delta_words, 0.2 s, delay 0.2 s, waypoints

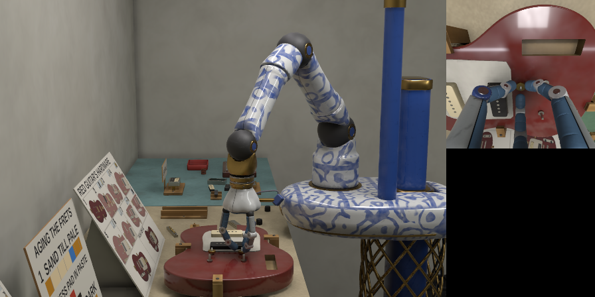R 42 525 1491, 0 100 0, -51 0 -86, 18, tips 0 -17 147, 15 8 147, -15 8 146. Base. Camera 600, 0 19 98, 100 1 0

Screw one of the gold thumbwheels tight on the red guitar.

R right 0 ccw 28 open 1t500499500i499499499m501500500 B500501500
